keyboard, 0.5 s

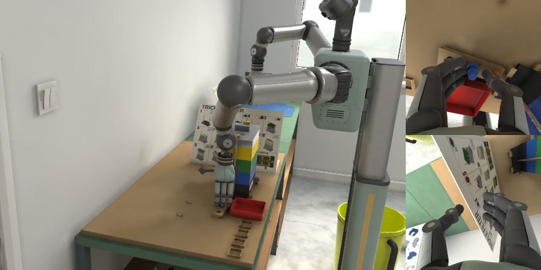R 266 409 1944, 0 100 0, -54 0 -84, 37, tips 0 -28 145, 23 26 146, 0 26 146, -23 25 146. L 101 681 1408, -1 100 0, 1 0 100, 32, tips 0 26 145, 23 -24 147, 0 -24 147, -23 -24 147. Base. Camera 739, 1 29 96, 100 -4 0

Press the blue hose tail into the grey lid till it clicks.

R> x1 L> x12 thumb 0 -6 0 index 0 6 0 middle 0 6 0 ring 0 6 0
